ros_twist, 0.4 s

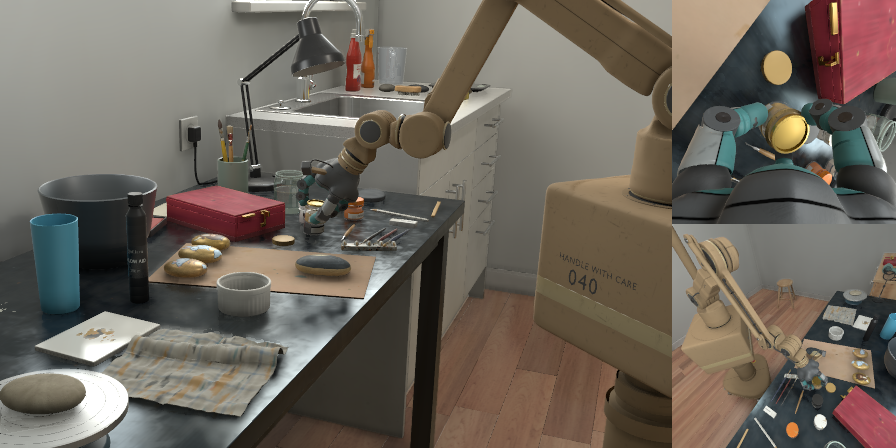R 462 -524 74, 37 -44 -82, -40 -87 29, 41, tips 0 -30 119, 27 16 118, -28 16 119. Camera 1178 903 504, -45 -85 -28, -89 46 3

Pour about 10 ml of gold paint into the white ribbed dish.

twist: {linear: {x: 0.000, y: 0.000, z: 0.028}, angular: {x: 0.00, y: 0.00, z: 0.00}}
gripper: {position: 0.026}
thumb: {thumb_x: 0.000, thumb_y: 0.000, thumb_z: 0.000}
index: {index_x: 0.000, index_y: 0.000, index_z: 0.000}
middle: {middle_x: 0.000, middle_y: 0.000, middle_z: 0.000}
